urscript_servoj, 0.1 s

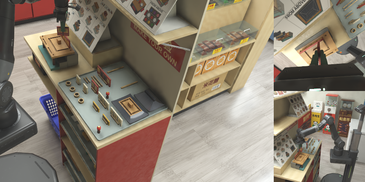R joints -30 37 68 0 75 73, 576 223 214, 0 0 -100, -67 -74 0, 7. Torso joints 487. Base. Camera -240 -1009 1179, 57 44 -69, 70 -70 12
servoj([-0.5265, 0.6534, 1.1790, -0.0050, 1.3069, 1.2678])
rq_move(239)
set_torso([0.487])
set_base([0.000, 0.000, 0.0000])

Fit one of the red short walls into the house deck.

servoj([-0.5963, 0.7080, 1.0729, -0.0046, 1.3595, 1.1990])
rq_move(255)
